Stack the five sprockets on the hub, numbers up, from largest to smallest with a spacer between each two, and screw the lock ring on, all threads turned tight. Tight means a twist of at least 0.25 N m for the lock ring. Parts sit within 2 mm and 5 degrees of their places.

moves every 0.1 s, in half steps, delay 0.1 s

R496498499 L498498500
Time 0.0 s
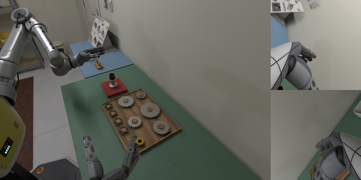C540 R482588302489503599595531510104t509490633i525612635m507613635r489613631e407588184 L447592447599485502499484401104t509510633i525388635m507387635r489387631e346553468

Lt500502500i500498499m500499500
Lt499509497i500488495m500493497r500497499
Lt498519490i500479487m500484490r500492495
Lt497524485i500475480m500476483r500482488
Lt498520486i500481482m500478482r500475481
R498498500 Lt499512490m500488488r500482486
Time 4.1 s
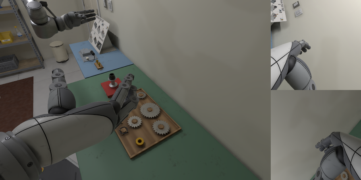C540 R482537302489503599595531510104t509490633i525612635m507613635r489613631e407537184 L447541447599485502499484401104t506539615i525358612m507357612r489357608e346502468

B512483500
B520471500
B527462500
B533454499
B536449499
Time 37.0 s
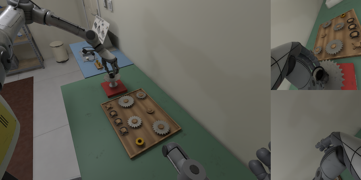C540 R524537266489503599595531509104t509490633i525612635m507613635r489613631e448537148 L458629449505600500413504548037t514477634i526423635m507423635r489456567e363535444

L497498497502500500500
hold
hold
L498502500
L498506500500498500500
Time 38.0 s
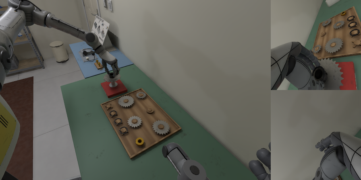C540 R524537266489503599595531509104t509490633i525612635m507613635r489613631e448537148 L458631449505600501412504547037t514477634i526423635m507423635r489456567e363537444

L500500500
L498500501
L496500501
L494498499t499496499
L495498495
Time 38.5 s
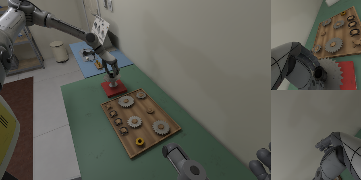C540 R524537266489503599595531509104t509490633i525612635m507613635r489613631e448537148 L458632449505600501412504547036t514477634i526423635m507424635r489456567e363537444

L499498496
L501498496t499496500i500503500
L500498498t499496500
L498500500t499496499
L498504500t500495499
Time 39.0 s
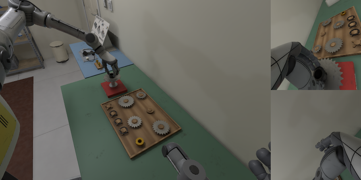C540 R524537266489503599595531509104t509490633i525612635m507613635r489613631e448537148 L458632449505600502412504547037t514477635i526424636m507425635r489456567e363537444

L496508499t499495499
L496512499t499496500
L496512499t499496500
L498506500t500498500
Lt500498499
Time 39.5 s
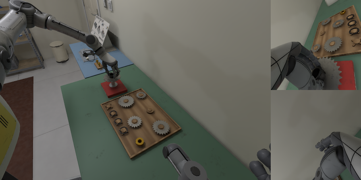C540 R524537266489503599595531509104t509490633i525612635m507613635r489613631e448537148 L459634449505600501412504547034t514475634i526424636m507424635r489456567e362540445

hold
hold
Lt500498500
Lt500498500
Lt500498500
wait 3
Lt500499500i500501500m500501500
Lt500501500i500499500m500499500
hold
Lt500501500i500499500m500499500
Lt500502500i500499500m500499500
Lt499503500i500498500m500498500
Lt499507500i500494500m500495500r500500501
Lt499508500r500501503
Lt499508500
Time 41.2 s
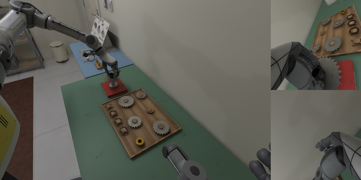C540 R524537266489503599595531509104t509490633i525612635m507613635r489613631e448537148 L458634449505600502412504547038t514476634i526422636m507421635r489456567e362540445

Lr500501503
Lt499504500r500500502
L498498500
L498490500t500501501
L498478500
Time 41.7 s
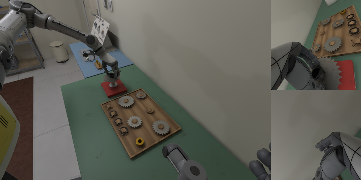C540 R524537266489503599595531509104t509490633i525612635m507613635r489613631e448537148 L458634449505600502412504547052t513485634i526417636m507417635r489457571e362540445

L496468499t501496500
L497466497
L499474498
hold
Lt500499500
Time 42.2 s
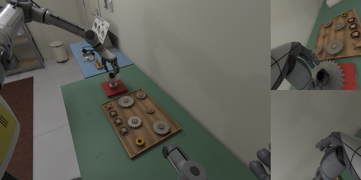C540 R524537266489503599595531510104t509490633i525612635m507613635r489613631e448537148 L458628449505600502412504547048t513482634i526417636m507417635r489456571e363533444

hold
hold
Lt500501500i499498500m500502499
Lt498508501i497489501m499516491
Lt497519501i495483501m499527475
Lt496522500i494477499m500531456
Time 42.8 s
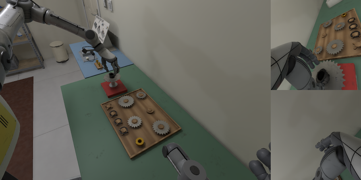C540 R524537266489503599595531509104t509490633i525612635m507613635r489613631e448537148 L458628449505600501412504547048t513482634i525416636m507419635r489456571e363533444

Lt497521498i494485499m501519456
Li496489498m500505475
Li497495499m501501490
Lm500501497
Lt500498501i499502501
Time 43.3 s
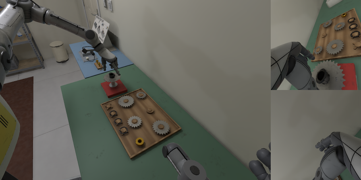C540 R524537266489503599595531509104t509490633i525612635m507613635r489613631e448537148 L459628449505600501412504547073t509510633i517389635m506452583r489456571e363533444

L498496500498506501500t501494501i500506501
L498494500495512503500t502491501i500509501m500500499
L498494501493520504500t502490500i500509500
L498496501492526508500t501493500i500510500
L500496502489530510500i500510497
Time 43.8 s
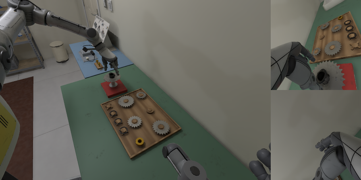C540 R524537266489503599595531509104t509490633i525612635m507613635r489613631e448537148 L458628449503600498416504554059t510502635i516398636m506453580r489456571e363538445

L502498500489534512500t501498499i500510494
L502498500489536512500t501495499i500510490
L502498499489536514500t502491496i500509490
L502498499491536514500t503490493i500504495
L504498499492536515500t503490490i500503498
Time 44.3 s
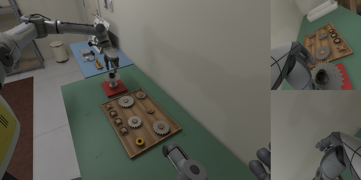C540 R524537266489503599595531509104t509490633i525612635m507613635r489613631e448537148 L458627449492599490435503576042t512493633i517416626m506453580r489456571e370557447

L502498499494536517500t502492494
L502498499494536517500t500494502i501508498m500500498r500500499
L502498499494536517500t500502502i500500499m501500500r500500501
L502498499496536518500t501499497i500498500m500500501
L503498497498536516500t500496497i500502499m500500501r501500500
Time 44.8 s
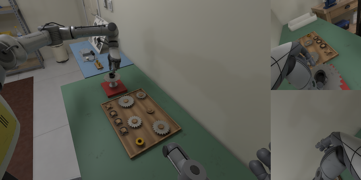C540 R524537266489503599595531509104t509490633i525612635m507613635r489613631e448537148 L459627449475596488462502593028t514482628i517422623m507453579r489456571e386567447

L503498497498532516500t500502499i500499501r500500499e565506493
L501500496499528514500t500500498r500500499
L500498498500522510500t500500498r500500501e544492496
L499500498501514506500r500500501
hold
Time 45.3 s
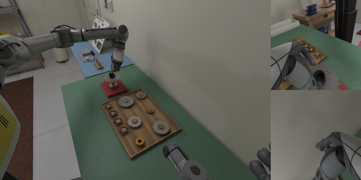C540 R524537266489503599595531509104t509490633i525612635m507613635r489613631e448537148 L459627449462592495488501599029t514481623i517419624m507453580r489457571e400569445

hold
hold
L499506498
L499514498e509500498
L499522498e509498498
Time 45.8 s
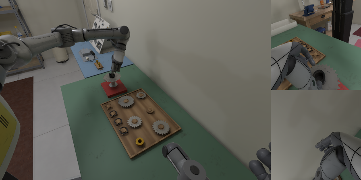C540 R524537266489503599595531509104t509490633i525612635m507613635r489613631e448537148 L459628449460592496490500600028t515480622i517419624m507453580r489457572e402569445

L498522500502500500500e509498498
L499520498
L498512500
L498508500
hold
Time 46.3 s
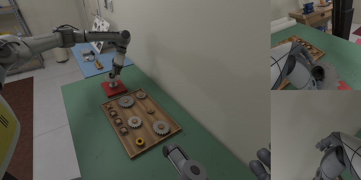C540 R524537266489503599595531509104t509490633i525612635m507613635r489613631e448537148 L459633449460592496490500600028t515480622i517419624m507453580r489457572e403569445

L499500498
hold
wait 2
Lt500498500i500504500
Lt500497500i500505500
Li500505500
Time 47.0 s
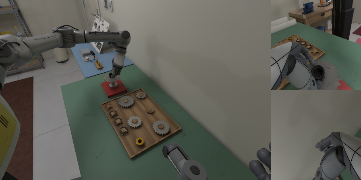C540 R524537266489503599595531509104t509490633i525612635m507613635r489613631e448537148 L459634449460592497490500600026t515479622i517421624m507453580r489457572e403569445

Li501505500
Lt501496500i501505500
Lt501496500i501505500
Lt501495500i500500499
Lt500498499i500503498
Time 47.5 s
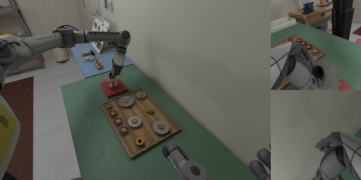C540 R524537266489503599595531509104t509490633i525612635m507613635r489613631e448537148 L459634449460592497490500600020t515475623i518425624m507453580r489457572e403569445

Lt500496499i500506498m500500497r500500497
Lt500497499
L498496500t500497499m500500496r500500497
L498492500i501506498m500500497r500500497
L498488500t500496499m500500497r500500497
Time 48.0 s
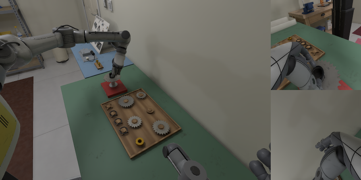C540 R524537266489503599595531509104t509490633i525612635m507613635r489613631e448537148 L459633449460592497490500600020t515475622i517425624m507453576r489456568e403569445

L498482500t500496499m500500497r500500497
L498478500
L497474497t500496499m500499498r500499498
L497476497
hold
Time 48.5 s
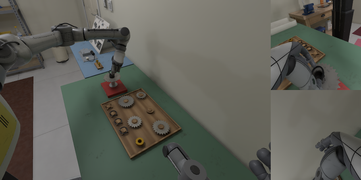C540 R524537266489503599595531510104t509490633i525612635m507613635r489613631e448537148 L459629449460592497490499600020t515476622i517426624m507452573r489456564e402567445

hold
hold
L496498499499500494500
L494496499499500485500
L492496498501500478500
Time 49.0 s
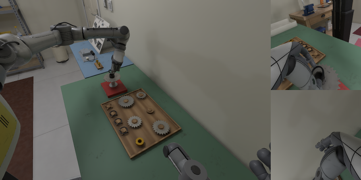C540 R524537266489503599595531509104t509490633i525612635m507613635r489613631e448537148 L459628449461592496490500600021t515476622i517426624m507452572r489455564e401566446

L492496498501500471500
L490498498500500465500
L490500498500500463500
L490502498500500465500
L492504498499500469500
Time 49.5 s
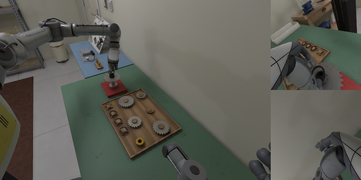C540 R524537266489503599595531510104t509490633i525612635m507613635r489613631e448537148 L458628449489599497491502600020t515476622i517426624m507452572r489455564e388561448

L492508498500500473500e467484500
L494510499501500480500e473488500
Le490496500
L496502499499500496500
hold
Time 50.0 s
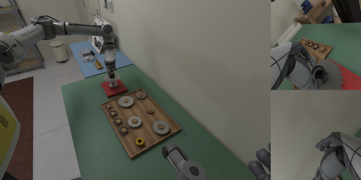C540 R524536266489503599595531509104t509490633i525612635m507613635r489613631e448538148 L458630449506600497492503600020t515476622i517427624m507452572r489455564e379558448

hold
L499498498
hold
hold
L499500496
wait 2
